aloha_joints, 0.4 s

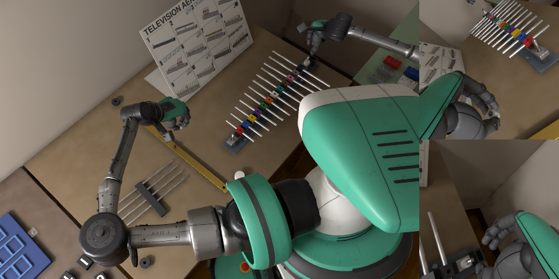R joints 102 58 -88 103 56 -77 70, 606 -261 937, 3 0 -100, 94 -35 3, 28, tips 15 25 124, 23 68 125, 6 68 125, -10 41 66, -22 40 59. L joints 95 83 -88 111 117 -54 -47, 471 263 900, 5 -9 -100, -43 90 -10, 8, tips 15 -36 124, 24 -58 125, 5 -59 125, -10 -42 56, -22 -42 51. Torso joints 194. Base. Camera -100 360 1835, 46 -16 -87, -33 -95 0
[1.660, 1.451, -1.533, 1.940, 2.051, -0.947, -0.817, 0.08, 0.015, -0.036, 0.124, 0.024, -0.058, 0.125, 0.005, -0.059, 0.125, -0.010, -0.042, 0.056, -0.022, -0.042, 0.051, 1.783, 1.004, -1.543, 1.797, 0.970, -1.340, 1.216, 0.29, 0.015, 0.025, 0.124, 0.023, 0.068, 0.125, 0.006, 0.068, 0.125, -0.010, 0.041, 0.066, -0.022, 0.040, 0.059, 0.194, 0.000, 0.000, 0.000]

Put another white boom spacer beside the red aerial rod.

[1.725, 1.238, -1.555, 1.962, 2.216, -1.170, -1.122, 0.00, 0.016, -0.052, 0.118, 0.022, -0.049, 0.122, 0.005, -0.051, 0.121, -0.010, -0.043, 0.056, -0.021, -0.042, 0.051, 1.786, 1.005, -1.541, 1.799, 0.972, -1.342, 1.215, 0.29, 0.015, 0.025, 0.124, 0.023, 0.068, 0.125, 0.006, 0.069, 0.125, -0.010, 0.041, 0.066, -0.021, 0.040, 0.058, 0.193, 0.000, 0.000, 0.000]
